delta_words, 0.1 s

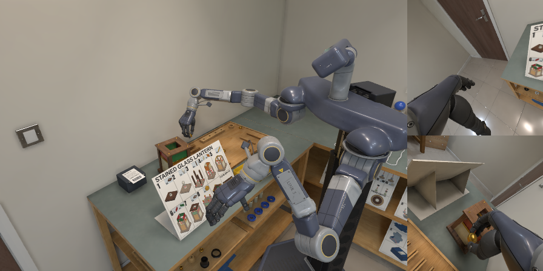R -112 742 1323, 0 100 0, -52 0 -85, 18, tips 15 30 124, 24 63 125, 6 63 125, -10 43 56, -22 42 51. L 48 601 582, 0 100 0, 97 0 26, 96, tips 15 12 123, 21 -106 124, 4 -106 125, -13 -107 122, -28 -104 102. Base. Camera 963, -2 49 87, 100 4 0

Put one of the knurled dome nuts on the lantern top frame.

R left 9 up 13 near 46 ccw 18 close 15t501511497i499495498m500495498r500500500l501500501 L right 0 B500500500
